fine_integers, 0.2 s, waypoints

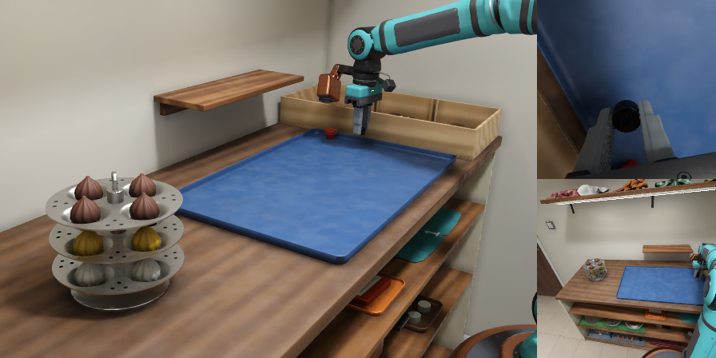R 677 -61 61, 0 0 -100, -5 100 0, 25. Camera -189 1239 492, 63 -69 -35, -73 -69 3
67720,-6065,6069,-742,31386,20,2468

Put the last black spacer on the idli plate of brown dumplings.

66949,-1482,9865,-872,31427,79,1502
